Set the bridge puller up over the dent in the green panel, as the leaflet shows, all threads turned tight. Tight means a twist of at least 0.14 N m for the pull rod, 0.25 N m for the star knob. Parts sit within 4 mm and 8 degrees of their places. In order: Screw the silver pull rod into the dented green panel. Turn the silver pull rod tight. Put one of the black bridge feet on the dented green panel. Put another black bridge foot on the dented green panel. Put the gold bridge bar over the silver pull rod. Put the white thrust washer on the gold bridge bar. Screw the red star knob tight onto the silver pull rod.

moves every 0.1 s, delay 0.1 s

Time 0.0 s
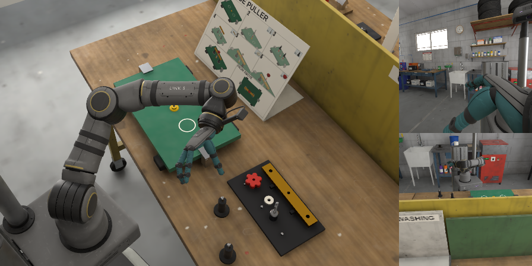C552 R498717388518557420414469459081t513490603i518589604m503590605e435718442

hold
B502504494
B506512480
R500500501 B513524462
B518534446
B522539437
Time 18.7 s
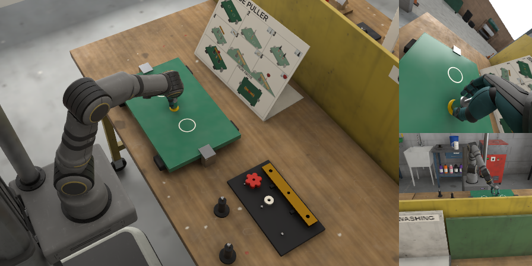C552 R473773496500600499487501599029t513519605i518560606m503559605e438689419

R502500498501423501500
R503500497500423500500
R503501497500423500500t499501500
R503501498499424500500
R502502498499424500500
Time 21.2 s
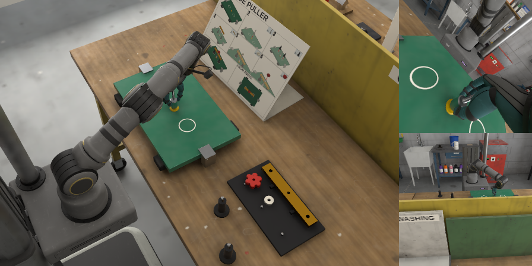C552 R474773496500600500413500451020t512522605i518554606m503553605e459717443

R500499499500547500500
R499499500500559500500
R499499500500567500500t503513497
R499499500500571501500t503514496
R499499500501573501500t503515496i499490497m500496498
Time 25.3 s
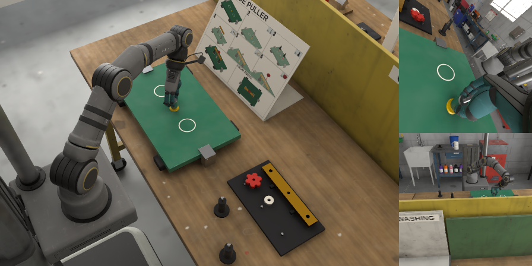C552 R474773496500600500464500407018t513524604i517555605m503553605e437712459

R500499500500478500500t500499500i500501500m500501500
R500499500500464500500
R500499501500448500500t500498500i500501500m500502500
R501499501500436500500t500498500i500501500m500503500
R501499501500428500500t500497500i500503500m500504500
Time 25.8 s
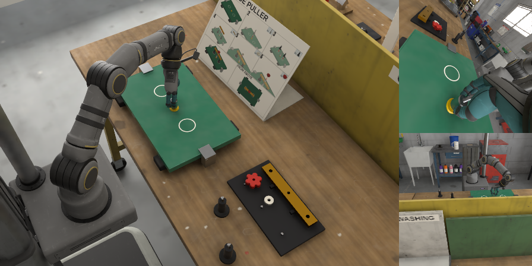C552 R474773496500600500501500400023t514522605i517558606m503555605e431707457

R500499500500425500500
R499499500499423500500
R499499500499423500500t499499500m500501500
R498499500500423499500
R498499500500423500500m501501500
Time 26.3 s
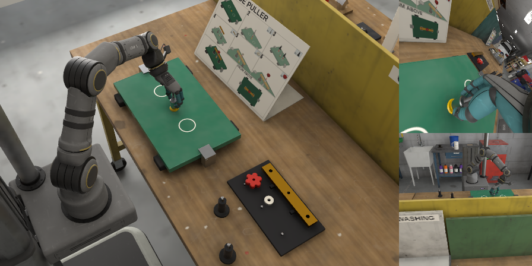C552 R475773497499600500582500443028t513519605i517560606m503559605e422692442

R498500499500423500500i500499499
R498500499500425500500
R498500498501432500500
R498499498501441500500
R499499498501448500500
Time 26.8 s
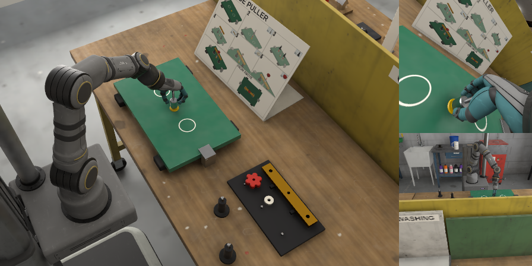C552 R473774497499600499594501535028t513519605i517559605m504560605e419685425

R501499499501454500500
R502499499501459500500
R503498500501462499500
R503498500501464499500m500499500e515501492
R503498500501461499500
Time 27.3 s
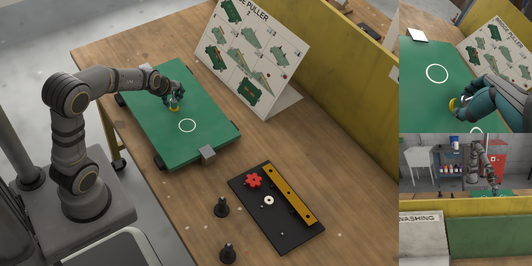C552 R473774496499600498560502580029t513519605i517559605m504560605e421684421

R502498500501455500500
R502498500502447500500
R501498501502439501500
R501498501503432501500
R501498500502427501500e559526504
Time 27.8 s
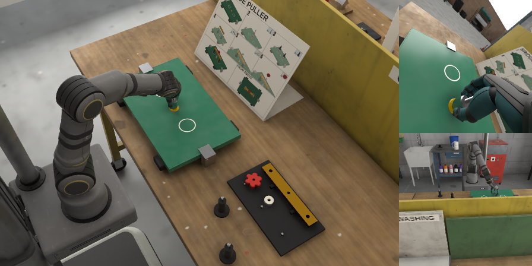C552 R473774496500600498503502600028t513519605i517559605m504560605e434687420

R502499498502424501500
R503500497501424501500
R504501497500423501500
R503501497499423500500
R503502498499423500500t499502500
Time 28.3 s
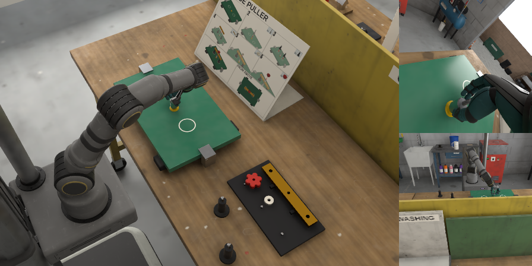C552 R473773496500600501419499559030t513518605i517559605m504560605e454701425

R502502498499424500500
R502502498499424500500
R502502498498431499500
R501501499498441499500
R501501499498459499500
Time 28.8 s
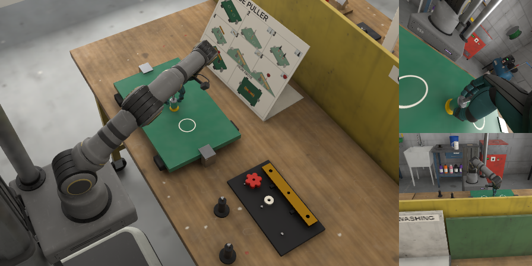C552 R474773496499600502405500468028t512519605i517559605m504560605e459715441

Rt500499500
hold
hold
hold
hold
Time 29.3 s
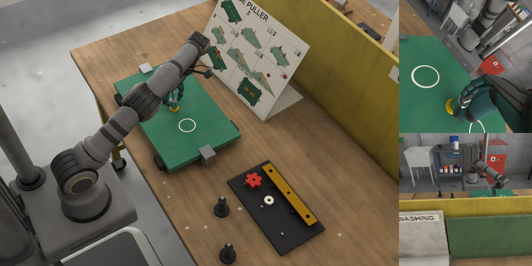C552 R474773496500600500417500444029t512519605i517559605m504560605e458717445

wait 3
R501499499
hold
hold
Rt501505500i500497500m500495500
Rt501506500i500496500
Rm500495500
R500499499500501500500t500500499i501496500m500495500
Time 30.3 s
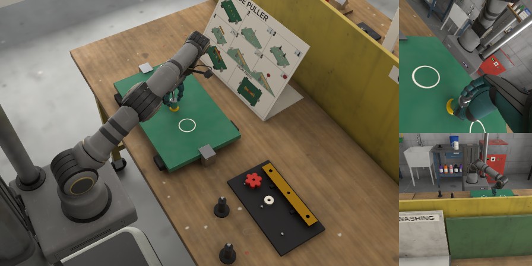C552 R474773496500600500417500444022t513522605i517557605m504556605e458717445

R500499499500502500500t500502499i501500500m500499499
R500499499500504500500t501508498i500497499m500498499
R501500499500510500500t501515496i499494498m500497498
R500499499500519500500t502518495i499491497m500495498
R500499499500534500500
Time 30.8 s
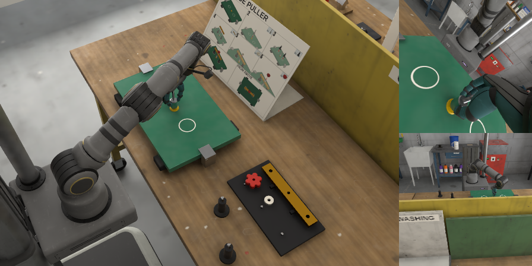C552 R474773496500600500414500448019t512523604i518555605m503554605e458717444

R499499499500548500500
R499499499500560500500
R499499499500567500500
R499499499500571500500
R499499499501573501500
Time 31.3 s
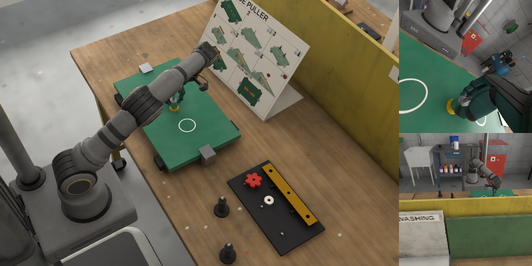C552 R474773496501600500401501510019t512523604i518555605m503554605e458707431

R499499499501574501500
R499499499501574501500
R499499500500575500500
R499499500500575500500
R499499500500575500500
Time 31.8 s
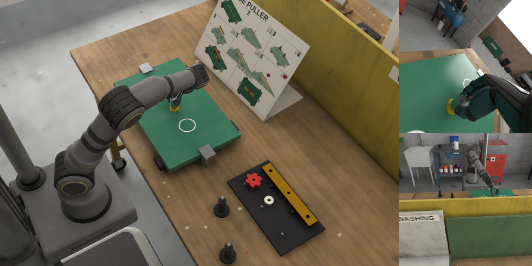C552 R474773496500600500450500586019t512523604i517555604m503554605e444692419

R499499500500572500500
R499499500501564500500
R499499500501553499500
R499499500501545499500
R499499500501540499500
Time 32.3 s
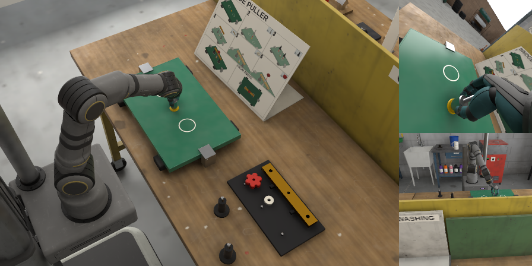C552 R474774496499600499531501595018t511524604i518555605m503555605e426685419

R499499501501537500500
R499499501501536500500t504514496i499490498e482499508
R499499501501535500500
R500499501500537499500
R500499501500546499500
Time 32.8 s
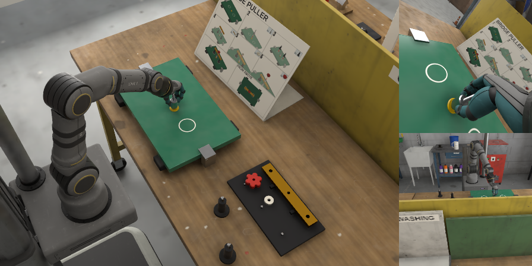C552 R474774496498600500571501570018t512525604i517556605m503555605e420684421

R501499502499557498500
R502498502500566498500
R502498502499571497500
R502498501500573497500
R501499501499573498500
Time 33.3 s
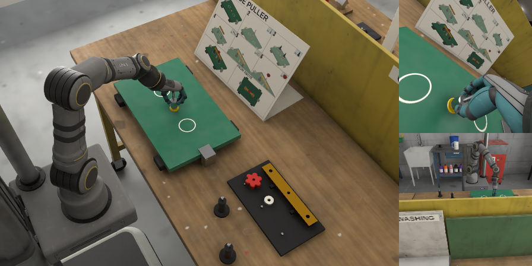C552 R474773496498600500600502503018t513524604i517556605m503555605e420688433

R501499500499574499500
R501499500499574499500
R501499500499574499500
R501499500499573500500
R501499499499573500500
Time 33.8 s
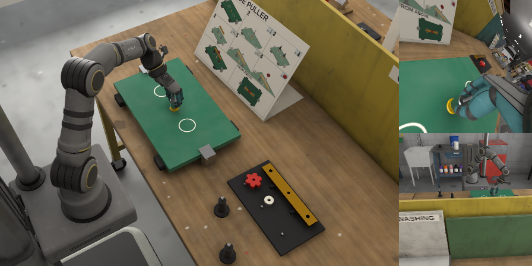C552 R474773496500600501560501420019t513524604i517555605m503554605e426699451

R501499499499572500500
R500499499499567500500
R500499499499559500500
R500499499499541501500
R501499499500524501500
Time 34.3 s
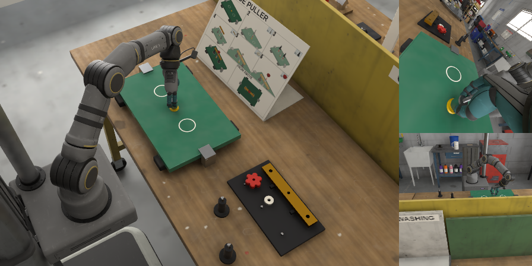C552 R474773496501600500478500402019t513524604i517555605m503554605e435711459

R501498499500511501500t501513496i500492497m501496499
Rt501511497i500493498m501497499
hold
hold
R500499499500497500500t501509498i500494498m500497499
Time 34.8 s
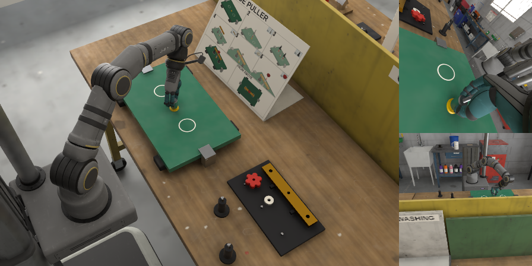C552 R474773496500600500464500407019t513524604i518556605m504555605e437713459

R500499499500491500500t500503499i500498499m500499499
R500499499500478500500t500499500i500501500m500501500
R501499499500464500500t500499500i500501500
R501499500500448500500t500499500i500502500m500502500
R500499500500436500500t500498500i500503500m500503500
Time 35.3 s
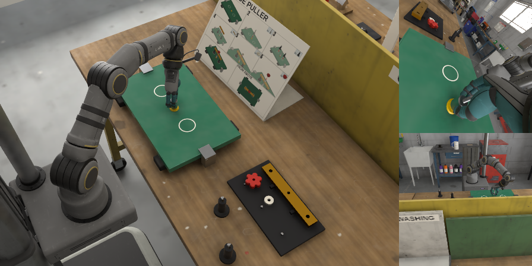C552 R475773496500600500493500400022t514522605i518557605m504556605e433709458

R500499500500429500500t500497500m500503500
R499499500500425500500i500501500
R499499501500423500500m500502500
R499499501500423500500t499499500m500501500
R498499500500423500500
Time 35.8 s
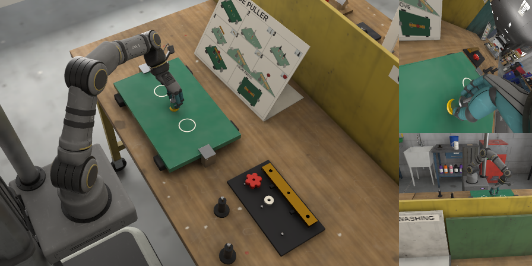C552 R475773496499600500576501435028t513519605i518559605m504560605e423695446

R498499500500423500500
R498499499500423500500
R498499499500425500500
R498499499501432500500
R498499498501441500500
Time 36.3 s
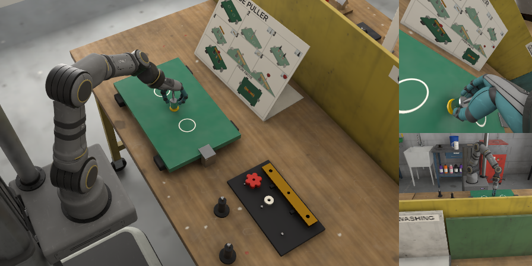C552 R474773497499600499596501526028t513519605i518559605m504560605e419686427

R499499498501448500500
R500499499501454500500
R502499499501459499500
R503499500502462499500
R503499499501464499500e515501492
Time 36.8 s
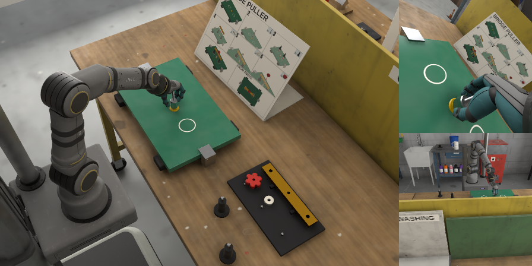C552 R473774496499600499564502577029t513519605i518559605m504560605e420684421

R503499499501462499500
R502498500501454500500
R502497500502445500500e537508494
R501497501502436501500
R501497501503430501500
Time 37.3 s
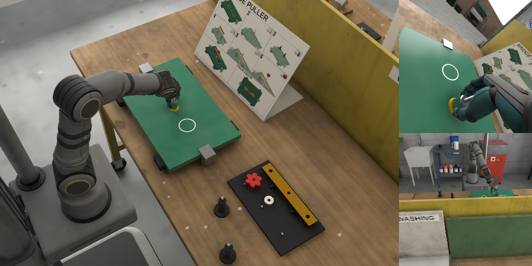C552 R473774496500600498511502599028t513519605i518559605m504560605e430686419

R502498500502426501500
R502499498502424501500
R503500497501423501500
R503501497500423501500
R503502497499423500500
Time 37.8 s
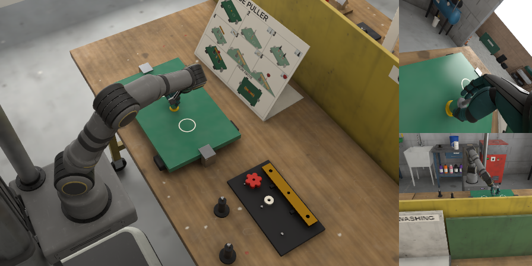C552 R473773496500600501424499565029t513518605i518559605m504560605e451698423

R503502497499424500500
R502502498499424499500
R502502498498425499500
R502502499498432499500
R501501499498443499500
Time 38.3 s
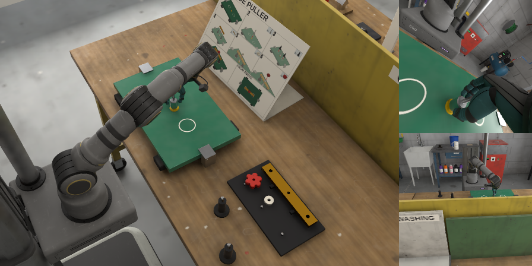C552 R474773496500600502403500475029t513518605i518559605m504560605e459713439

R501500499498461500500
hold
hold
R500500499499496499500
hold
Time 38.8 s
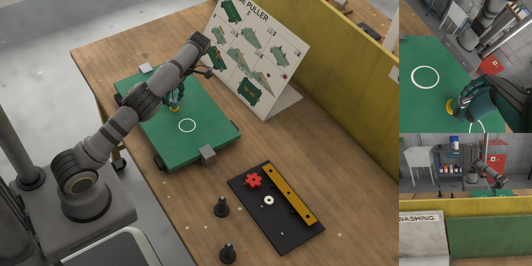C552 R474773496499600500417500444029t513518605i518559605m504560605e458717445

hold
Rt500503500i500499500m500497500
Rt500506500i500496500m500495500
R501500500500501500500t500506500m500495500
Rt500501500i500496500m500495500
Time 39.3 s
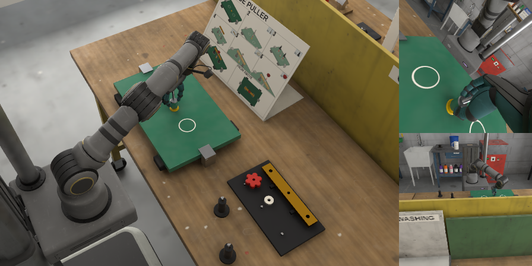C552 R474773496500600500417500444022t513522605i518557605m504556605e458717445

R500500499500502500500i500496500m500495500
R500500499500504500500t500504499i500499500m500499499
R500500499500510500500t501511498i500496499m500498499
R501500500500520500500t502517495i500493498m500496498
R500499499500534500500t502518494i499491497m500495498
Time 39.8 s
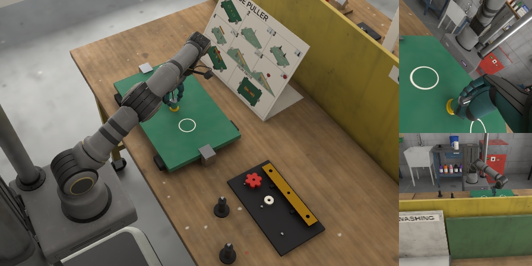C552 R474773496500600500413500451019t512523605i518555605m503554605e458717444

R500499499500548500500t502518495i499491497m500494498
R499499499500561500500t502517495i499490497
R499499499501570500500
R499499499501576501500
R499499500501579501500
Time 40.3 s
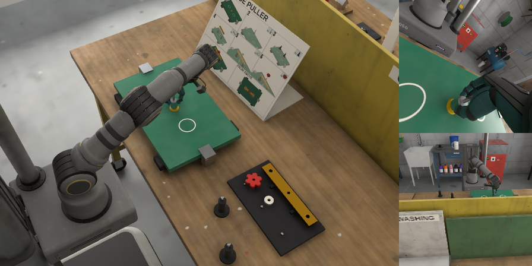C552 R474773496501600500403501522018t513523605i518554605m503553605e458706430

R499499500500580501500
R499499500500580501500
R499499500500580500500
R499499500500579500500
R500500500500577500500
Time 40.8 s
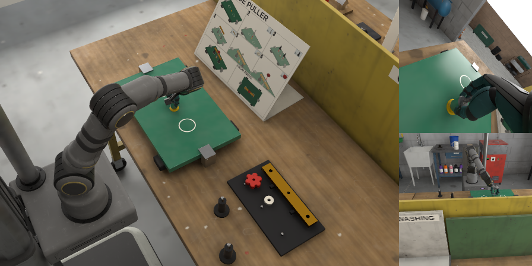C552 R474773496500600499469501595018t512523605i518553605m503553605e441690419

R500500499500573499500
R500500499501564499500
R500499499501553499500
R500499500502544499500
R499499501501538499500e479497507
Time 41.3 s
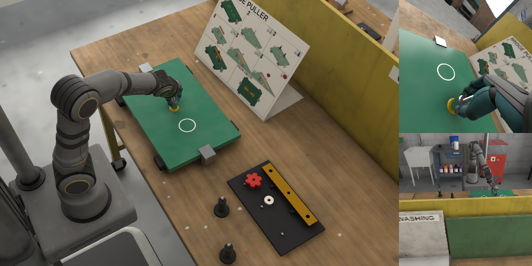C552 R474774496499600499548501588018t512525604i518555605m503555605e424685419

R499500501501536500500
R499500501500538500500
R500500501500541499500e490502513
R501499501499544498500t504515495m501492497
R501499501499552498500
